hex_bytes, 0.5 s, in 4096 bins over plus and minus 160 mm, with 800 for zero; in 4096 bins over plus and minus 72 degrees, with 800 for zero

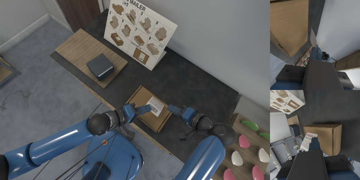R 202 574 104, -49 70 51, 58 70 -41, 0. L 85 550 98, 87 36 33, 26 -91 32, 0. Base. Camera 726, 5 95 32, 100 -5 0

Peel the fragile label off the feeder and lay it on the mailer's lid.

800800800800800800FEA800800800802804802FFF800800800
